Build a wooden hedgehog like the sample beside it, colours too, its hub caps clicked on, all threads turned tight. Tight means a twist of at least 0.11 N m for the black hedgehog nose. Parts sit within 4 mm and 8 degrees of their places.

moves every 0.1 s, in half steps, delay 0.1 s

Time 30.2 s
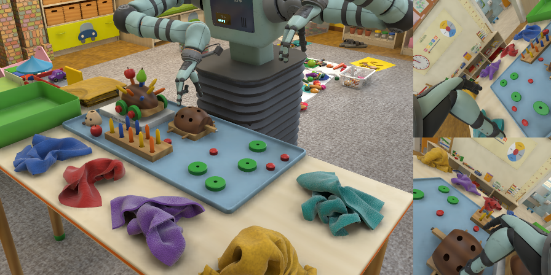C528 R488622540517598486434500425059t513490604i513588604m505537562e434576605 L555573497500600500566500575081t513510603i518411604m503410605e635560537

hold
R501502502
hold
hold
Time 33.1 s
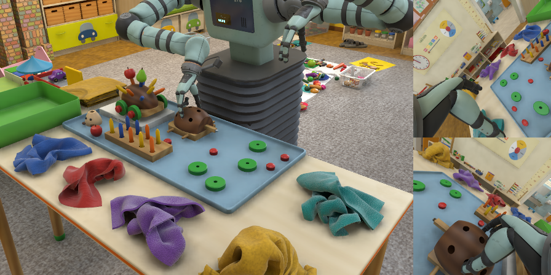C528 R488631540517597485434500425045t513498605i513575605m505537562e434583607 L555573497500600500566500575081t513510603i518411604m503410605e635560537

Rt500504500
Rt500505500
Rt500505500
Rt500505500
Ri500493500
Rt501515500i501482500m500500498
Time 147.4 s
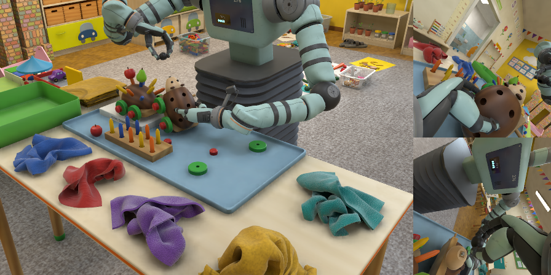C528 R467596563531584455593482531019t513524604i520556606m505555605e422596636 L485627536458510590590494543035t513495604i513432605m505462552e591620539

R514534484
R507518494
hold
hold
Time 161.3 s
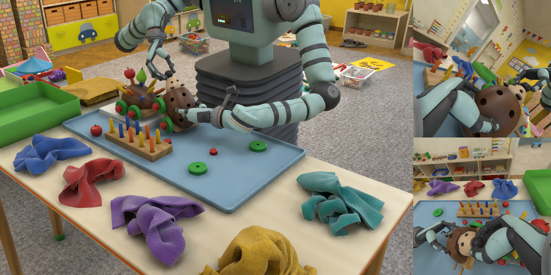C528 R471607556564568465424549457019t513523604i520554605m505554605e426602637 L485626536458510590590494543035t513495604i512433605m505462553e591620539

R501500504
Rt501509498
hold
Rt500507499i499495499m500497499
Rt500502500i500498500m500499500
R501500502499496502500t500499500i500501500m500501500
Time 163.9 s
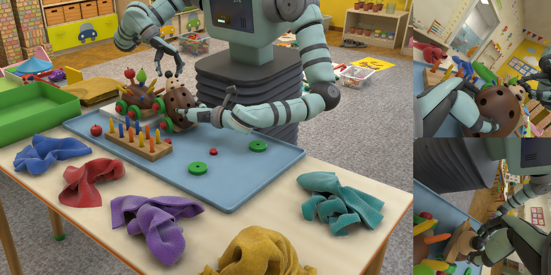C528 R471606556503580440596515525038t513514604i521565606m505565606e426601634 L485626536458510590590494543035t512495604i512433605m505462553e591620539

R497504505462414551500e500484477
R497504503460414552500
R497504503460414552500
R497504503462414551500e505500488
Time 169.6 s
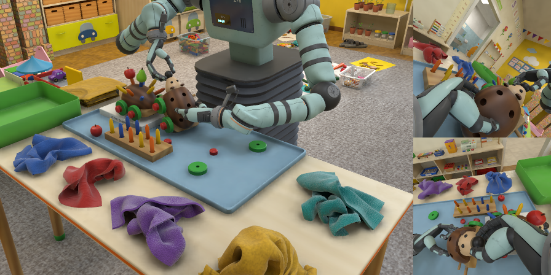C528 R471607556565565461424554464019t513523604i520556605m505555605e427604636 L485626536457510590590494543035t512495604i512433605m505462553e591620538

R500502500483462521500t500499500i500502500m500502500
R502500499472440534500t500498500i500503500m500504500
R502498499465422546500t500498500i500503500m500504500
R503498497462414551500t500492500i500507500m500510501e511520518
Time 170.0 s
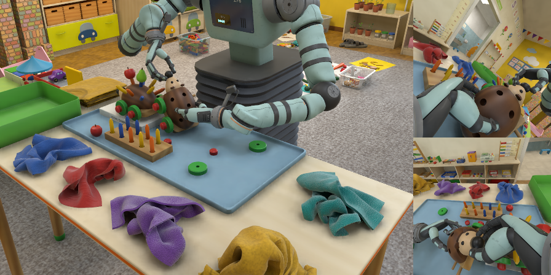C528 R471607556564571471431537438023t513521605i520558605m505556604e429607639 L485626536457510590590494543035t512495604i512433605m505462553e591620538

R503498497460414552500t500494500m501510501
R504500501460414552500m501505501
R505500503460412552500e497498505
R505498503460412552500m500499500
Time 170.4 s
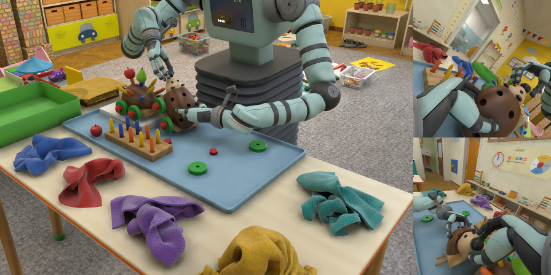C528 R471607555546587485480494402037t513515605i520564605m505566605e430610643 L485626536458510590590494543035t512495604i512433605m505462553e591620539

R505500503460414552500
R505500505458414552500e495490487
R505500505460412552500
R503502505460412552500e495482474
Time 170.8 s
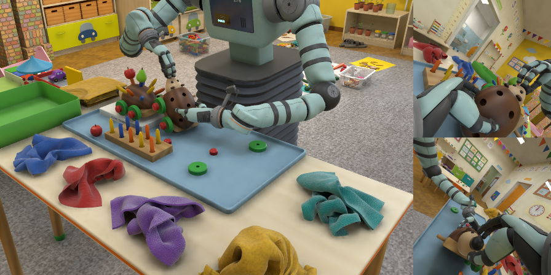C528 R471607555521596479549471418038t513514605i520565605m505565605e429609642 L485626536458510590590494543035t512495604i512433605m505462553e591620538

R502504506460412552500
R504502507460414552500
R502502508460414552500e496480470
R500504506460414552500e498480469
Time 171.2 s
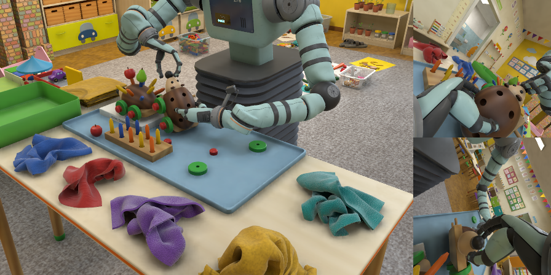C528 R471607556504591458596485476038t513514605i520565605m505565605e428605638 L485626536457510590590494543035t512495604i512433605m505462553e591620539

R500504506460414552500
R500504506460414552500
R499504504460414552500e499482473
R497504505462414551500
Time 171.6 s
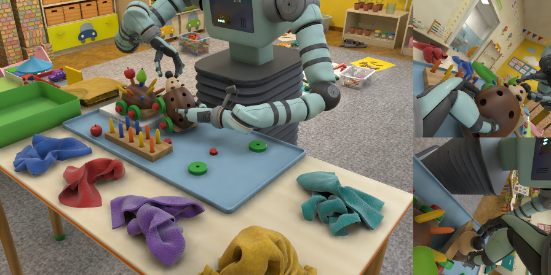C528 R471607556506575435589526539038t513514605i520565605m505565605e427601632 L485626536457510590590494543035t512495604i512433605m505462553e591620539

R497504503462414553500
R497504503460414552500e505494486
R497504503460414552500
R496502501460414552500
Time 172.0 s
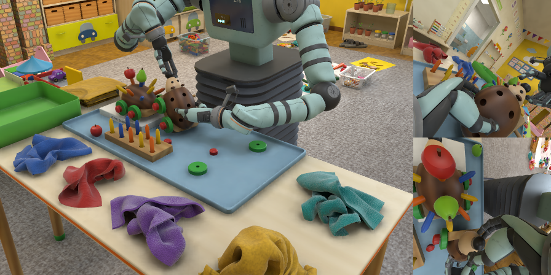C528 R471607556527560425532568566038t513514605i520565605m505565605e428600629 L485626536457510590590494543035t512495604i512433605m505462553e591620538

R496502499460414552500e518522497
R498502499462414551500
R498500499463418549500e536542503
R498500501469432539500
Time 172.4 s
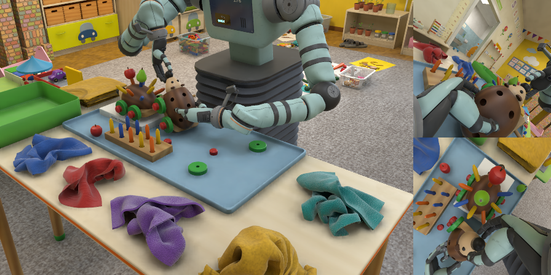C528 R471607556552555435463584541038t513514605i520565605m505565605e431604629 L485626536457510590590494543035t512495604i512433605m505462553e591620539

R500502500477452529500
R501502502486476516500
R501502502495492505500
hold
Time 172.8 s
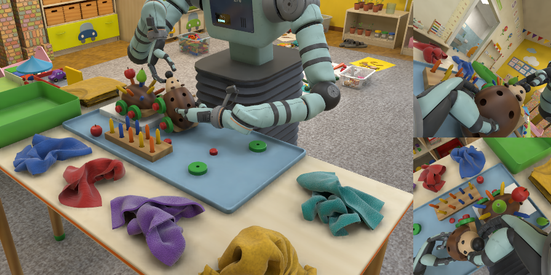C528 R471607556562558447435576507038t513514605i520565605m505565605e439612630 L485626536457510590590494543035t511495604i512433605m505462553e591620539

hold
R503500503500504500500t500503500i500497500m500497500
R503500503499504502500t500509500i500492500m500492500
Rt500504500i500496500m500496500
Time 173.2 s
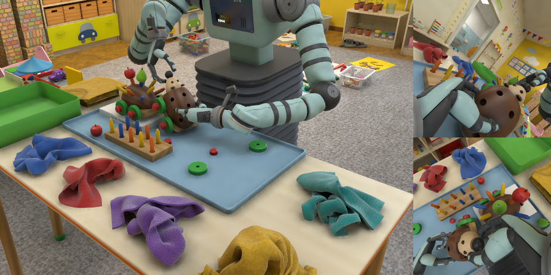C528 R471607556562558446435576507037t513515605i520564605m505564605e438612630 L485626536457510590590494543035t511495604i512433605m505462553e591620539

R501502504500502500500t500506499i499498500m500497499
Rt499502500i500498500m500498500
R501502504501504498500t499504500i500495500m500495500
R501502504507518488500t500499500
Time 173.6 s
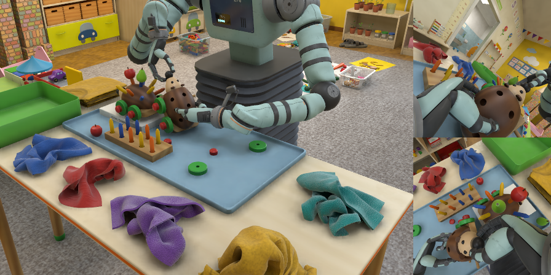C528 R471607556560558445434575507025t513521604i520559605m505559605e438612630 L485626536457510590590494543035t511495604i512433605m505462553e591620539

R501502504517536477500t500501500i500499500m500500499
R503502503526558464500t500506498i500499499m500499499e464458489
R503502505533578454500t501511498i499498499m500498499
R505500505538586449500e471460491
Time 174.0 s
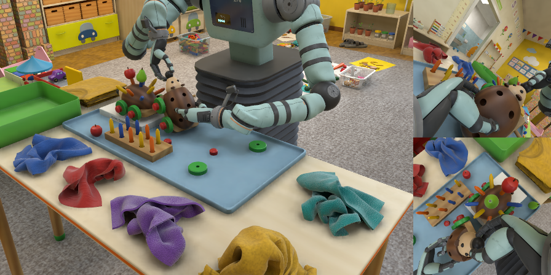C528 R471607556554555436453582532022t512521605i520555605m505557605e433607629 L485626536457510590590494543035t511495604i512433605m505462553e591620539

R505500503538586449500t502510498i499497499m500495499
R505500503538586447500i500496499m499494498
R505500503538586447500e492492502
R504500501538586447500t502510497i500496499m499494498
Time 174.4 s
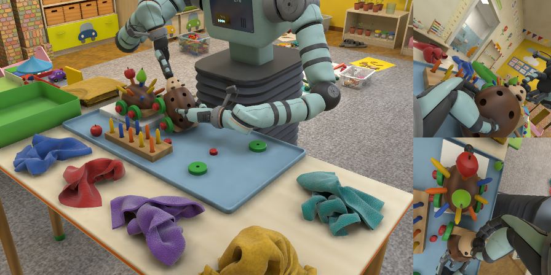C528 R471607556529559425519574565020t512523604i520555605m506557605e428600629 L485626536458510590590494543035t511495604i512433605m505462553e591620538

R504498501538586447500
R504498501536586449500e502510514 Lt503470495
R504498499536586449500
R504498499538588447500
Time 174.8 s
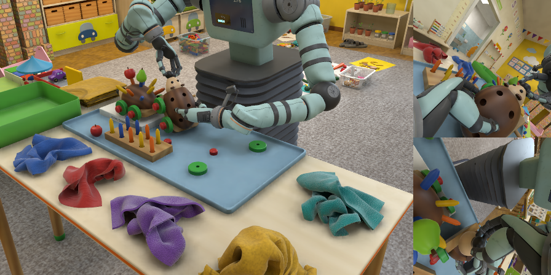C528 R471607556507573432581536546019t512524604i520555605m505556604e428601631 L485626536458510590590494543035t511495604i512433605m505462553e591620539

R501498498538588447500e503520520
R501500498536586447500
R499500498536586449500
R498500499538586449500e506516523
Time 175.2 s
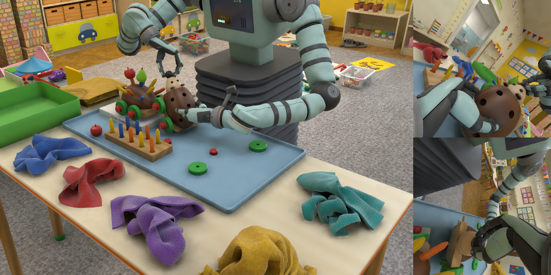C528 R471607556501588453599492487019t512524604i520555605m505556604e428606636 L485626536457510590590494543035t512495604i512433605m505462553e591620538

R498502499536586449500
R498502499536586449500
R498502499538586449500e505514513
R498502499538588447500
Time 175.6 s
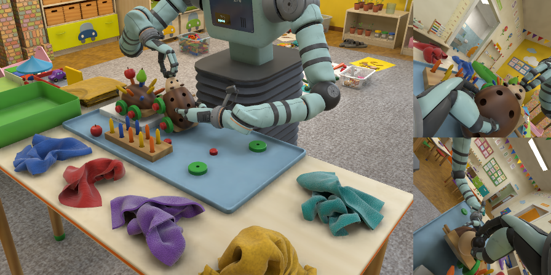C528 R471607555514596475561472426019t512524604i521555605m505556604e429609642 L485626536457510590590494543035t512495604i512433605m505462553e591620539

R496504499536588449500e507510504
R496506501538588449500
R497506503538586447500
R497504503538586447500e502496483
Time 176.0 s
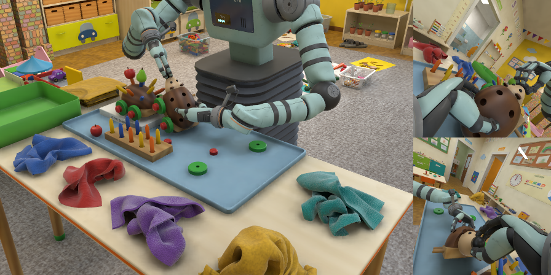C528 R471607555540590484491487401019t512524604i520555605m505556604e431611643 L485626537457510590590494543035t513495604i512433605m505462553e591620539

R497504503538588449500t502510498i498495499
R499506502538588449500
R499506504536584449500
R501504504531570459500e489476474
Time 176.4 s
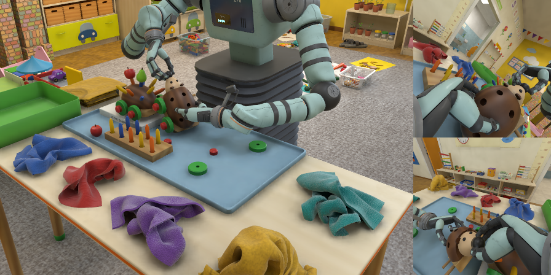C528 R471607556560575474435527429019t512523604i520555605m505555604e430610639 L485626537458510590590494543035t513495604i512433605m505462553e591620538

R501504502523550471500
R501502502512526484500
R501502502
R501502502499502498500
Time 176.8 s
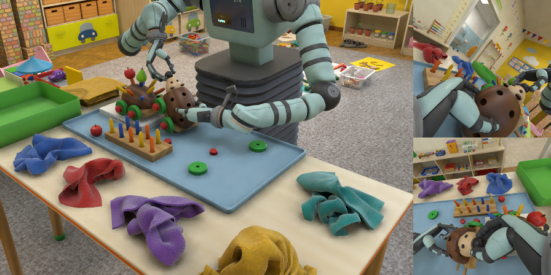C528 R471607556564566461424553464019t512523604i519555605m505555604e429606636 L485626536458510590590494543035t513496604i512433605m505462553e591620538

hold
R501502502500500500500
hold
hold
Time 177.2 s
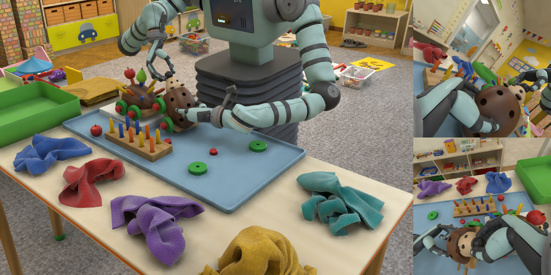C528 R471607556565566461424554464019t512523604i519555605m505555604e429606636 L485626536458510590590494543035t513496604i512433605m505462553e591620538

hold
hold
hold
hold
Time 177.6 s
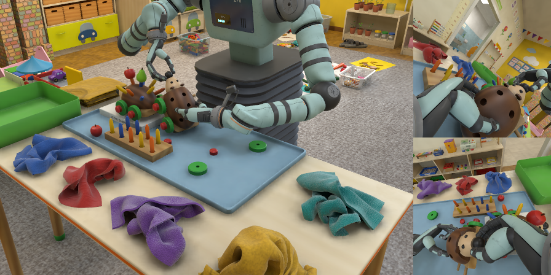C528 R471607556565566461424554464019t512523604i519555605m505555604e428606636 L485626536458510590590494543035t513496604i512433605m505462553e591620538

Rt501506499i500497500m500498500
R502502501499496502500t500501500i500499500m500499500
R502502501490482511500t500499500i500501500m500501500
R502500499483464521500t500499500i500502500m500502500 Lt500469495
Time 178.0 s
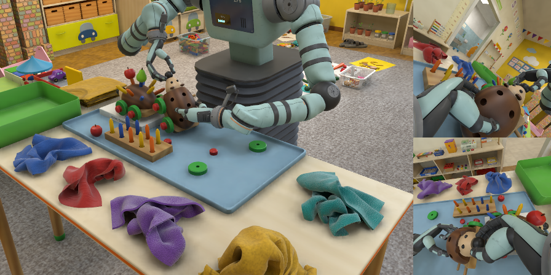C528 R471607556565566461424553463020t512523605i520555605m505555604e429606636 L485626536458510590590494543035t513496604i512433605m505462553e591620538

R502500499472440534500t500498500i500503500m500503500
R502500499465422546500t500498500i500503500m500504501e517528525
R502500501459416550500t500492500i500507500m500510501
R504500501459414550500m501511501
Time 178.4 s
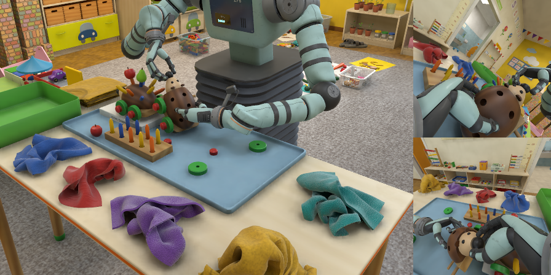C528 R471607555560576475438525426024t513520605i520558605m504557604e431611640 L485626536457510590590494543035t511496604i512433605m505462553e591620539

R504500501460412552500t500495500i500505500m501506501e497504513
R502498501460412552500m501501500
R505500503460414552500
R505500505458414552500m500499500e492490494
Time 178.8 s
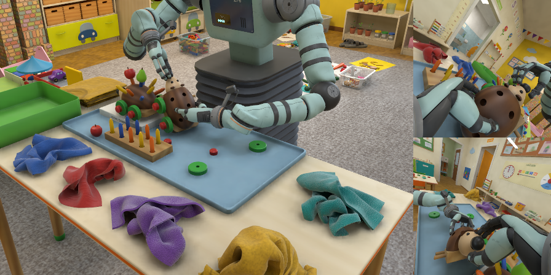C528 R471607556541590484496484401038t513514605i520564605m505566605e431612644 L485626536457510590590494543035t511496604i512433605m505462553e591620539

R505500505458414552500
R503502505458414554500e493484481
R503502505458414554500
R503502505460414552500e493480473
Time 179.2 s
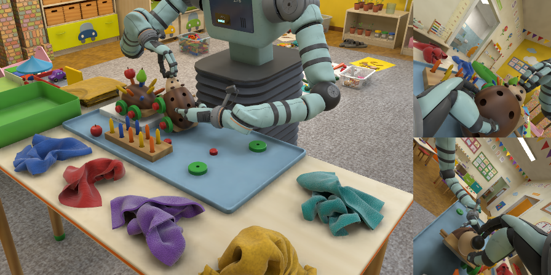C528 R471607556516595473564470430038t512514605i520564605m505565605e430610642 L485626536457510590590494543035t511496604i512433605m505462553e591620539

R502502508460414554500 Lt503469495
R502504506458414554500
R502504506460414552500e496478470
R502504506460416552500
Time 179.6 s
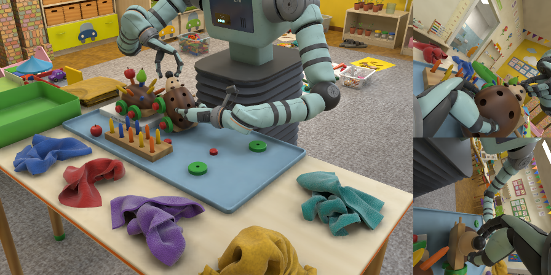C528 R471607556503587450599492493038t512514605i520564605m505565605e428606637 L485626536457510590590494543035t511495604i512433605m505462553e591620539

R500504506460416554500
R497504505460414554500
R497504505460414552500e500486477
R497504505460416552500
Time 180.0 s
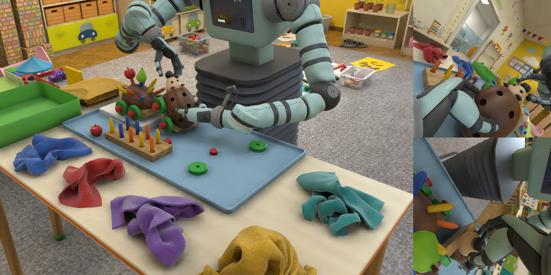C528 R471607556511571430578537550038t512514605i520564605m505565605e427601632 L485626536457510590590494543035t511495604i512433605m505462553e591620539

R497504503460416552500
R496502501460416552500
R496502501458416552500e513512493
R498502501458414554500
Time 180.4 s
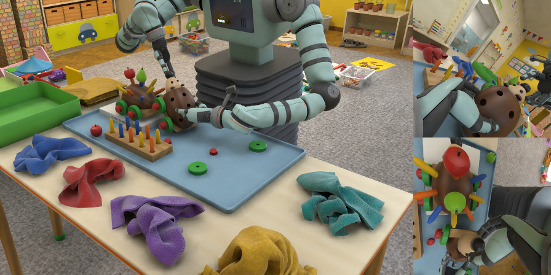C528 R471607556534557425516575564038t512514605i520564605m505565605e428601630 L485626536457510590590494543035t511495604i512433605m505462553e591620539

R498502499460416552500e527532499
R498500499461418549500
R498502501467434542500
R500502500477452531500e535534501
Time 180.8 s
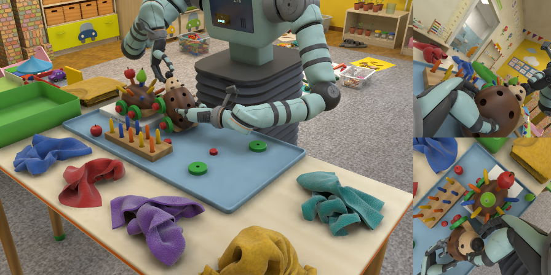C528 R471607556557554438452583527038t512514605i520564605m505565605e434608630 L485626536457510590590494543035t511496604i512433605m505462553e591620538

R500502500488476516500
R501502502495492505500
hold
hold
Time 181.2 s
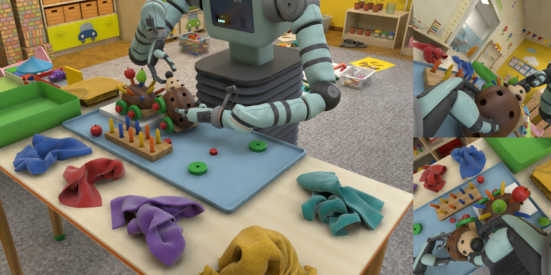C528 R471607556563556446436577506038t512514605i520564605m505565605e439614631 L485626536457510590590494543035t511496604i512433605m505462553e591620539

R502500501501502502500t500503500i500497500m500497500
R502500501501504504500t500509500i500492500m500492500
R502500501t500504500i500496500m500496500
Rt500506499i500498500m500498500
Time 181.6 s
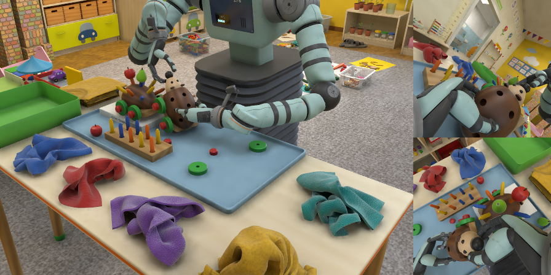C528 R471607556561557446435576507032t513517605i520561605m505562605e438613630 L485626536457510590590494543035t511496604i512433605m505462553e591620539

R501502504502502499500t500502500i500498500m500498500
R501502504503504497500t500505500i500495500m500495500 Lt504469495
R501502504508518490500i500495500m500495500
R503500503513534480500t500501500i500499500m500499500
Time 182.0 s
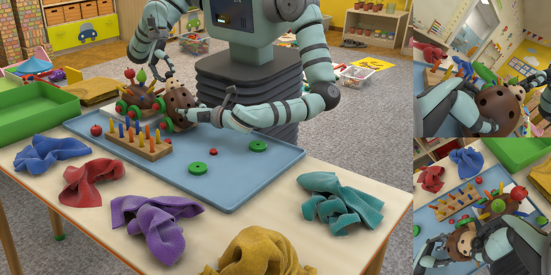C528 R471607556560558445436576509024t513521605i520557605m505558605e437611630 L485626536457510590590494543035t512496604i512433605m505462553e591620539

R503502503524556465500t501505499i500499500m500499499
R503502503532574455500t502510497i500498499m500497498e468458490
R503502505535580452500t501509498
R505502505536582449500t501506498
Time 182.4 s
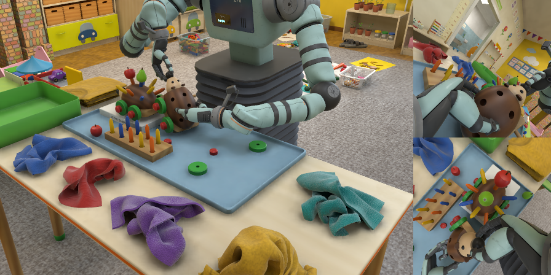C528 R471607556549555432466584543021t512522605i520555605m506558605e431604629 L485626536458510590590494543035t512496604i512433605m505462553e591620539

R505500503536582449500t501506498e487480497
R505498503536582449500
R506500500536582449500
R506500500536582449500t502506499e500504506
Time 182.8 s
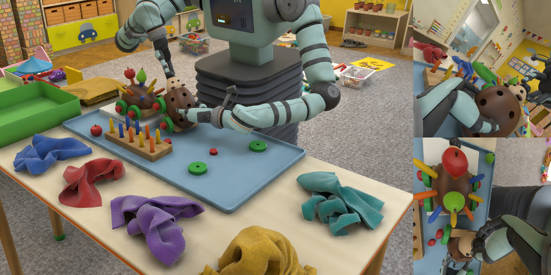C528 R471607556525560424533568565021t512523604i520555605m506558605e428600629 L485626536458510590590494543035t512496604i512434605m505462553e591620538

R504500501537582451500t502507499i499498500
R504500499535582452500t502508498i499497499m499496499
R503498497535584452500t502509498e505518517
R501500498534584450500t502510498i499496499m499495499
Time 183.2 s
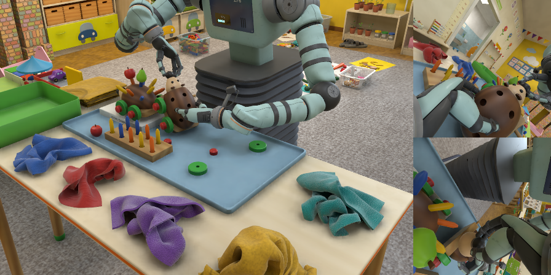C528 R471607556505575434587529540020t512523604i520555605m506557604e427601632 L485626536458510590590494543035t512496604i512433605m505462553e591620538

R501500498534582450500
R499502498535582452500i500497499e506520521
R499502496537582451500t501510497
R499502496537582451500
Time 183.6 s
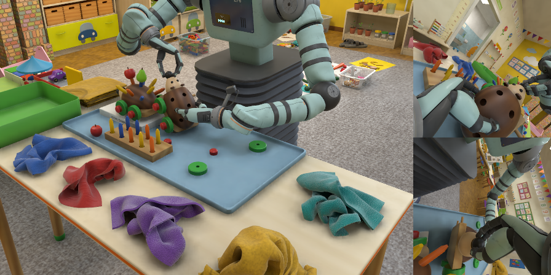C528 R472607556501589455598489481020t512523604i519554605m505557604e428606637 L485626536457510590590494543035t512496604i512433605m505462553e591620539

R497504497535584452500e506518521
R498504499533582452500
R498504499527566462500
R498506499520546474500e505506505
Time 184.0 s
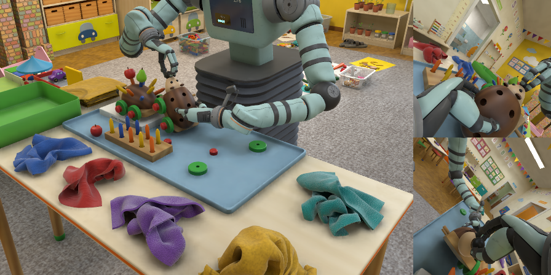C528 R471606556516596476559471424019t512523604i520554604m505557604e429609642 L485626536457510590590494543035t513496604i512433605m505462553e591620538

R498506501511526487500
hold
hold
hold
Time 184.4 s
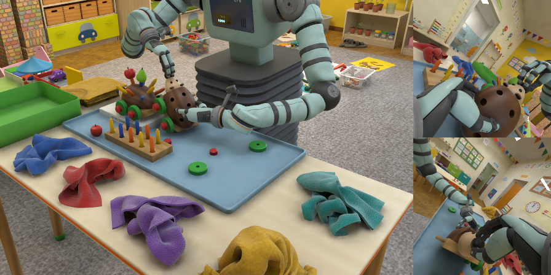C528 R471606555524595480536472411020t512523604i520554604m505557604e430610643 L485626536457510590590494543035t513496604i512433605m505462553e591620538

hold
hold
hold
Lt501469494
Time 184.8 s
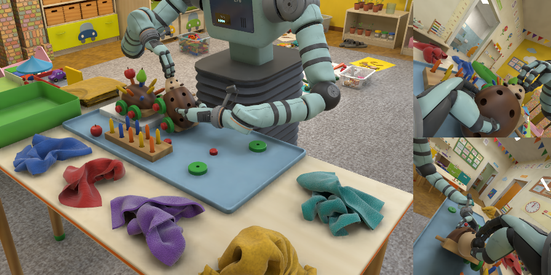C528 R471606555524595480536472411020t512523604i520554604m505557604e430610643 L485626536458510590590494543035t514496604i512434605m505462553e591620538

hold
hold
hold
hold
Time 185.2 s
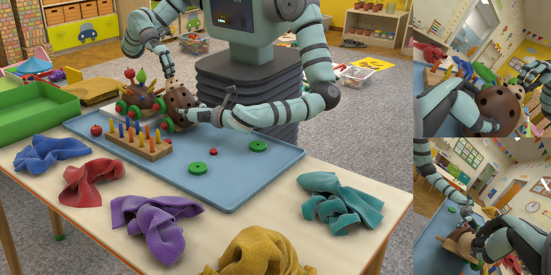C528 R471606555524595480536472411020t512523604i520554604m505557604e430610643 L485626536457510590590494543035t514496604i512433605m505462553e591620538

Lt500469495
hold
hold
hold
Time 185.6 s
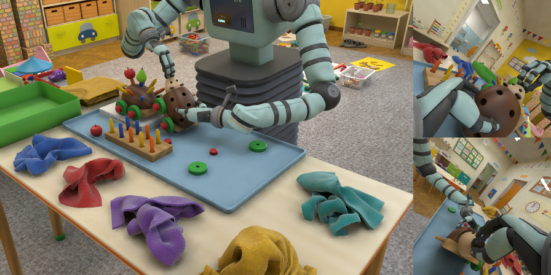C528 R471606555524595480536472411020t512523604i520554604m505557604e430610643 L485626536457510590590494543035t513496604i512434605m505462553e591620538

hold
hold
hold
hold
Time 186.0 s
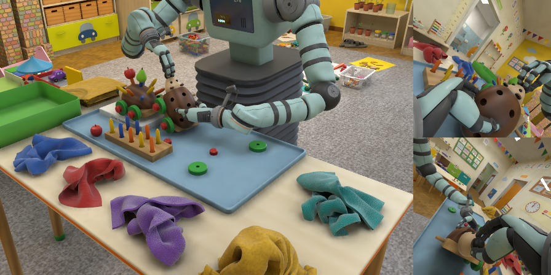C528 R471606555524595480536472411020t512523604i520554604m505557604e430610643 L485626536457510590590494543035t513496604i512434605m505462553e591620538

hold
hold
Lt499469495i504523496
hold
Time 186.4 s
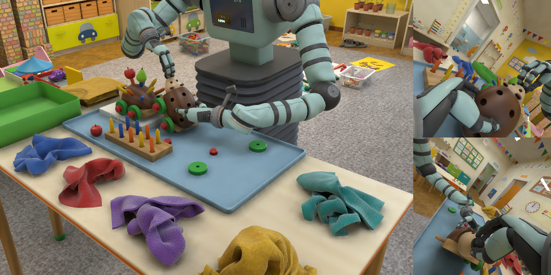C528 R471606555524595480536472411020t512523604i520554604m505557604e430610643 L485626536457510590590494543035t513496604i512434605m505462553e591620538

hold
hold
hold
R501504502501498502500t501506499i499498500m500497500
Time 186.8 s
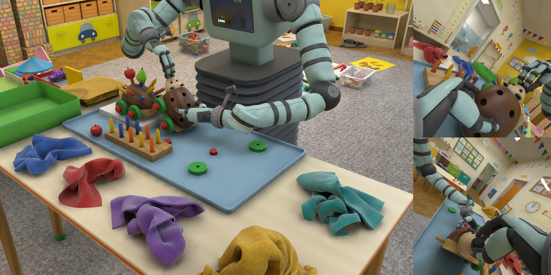C528 R471607555524595480536472411020t512523604i520554604m505557604e430611643 L485626536457510590590494543035t513496604i512433605m505462553e591620538

R501504502499496504500t500501500i500499500m500499500
R501506502494484510500t500499500i500501500m500501500
R501506504486468518500t500499500i500502500m500502500
R501504504477448529500t500498500i500503500m500503500
